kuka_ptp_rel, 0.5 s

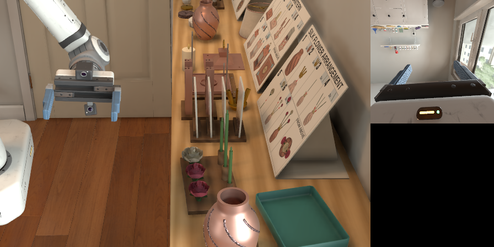R joints 4 3 144 -88 87 -37, 332 -244 1117, -7 -99 -7, 99 -7 -8, 110. Torso joints 456. Base. Camera 392 -1159 1613, 12 86 -50, 99 -14 0

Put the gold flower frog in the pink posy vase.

PTP_REL {A1 -0.02, A2 0.20, A3 -0.13, A4 0.01, A5 0.01, A6 0.02}
SET_base({forward 22.1, left 0.0, turn_left 0.00})
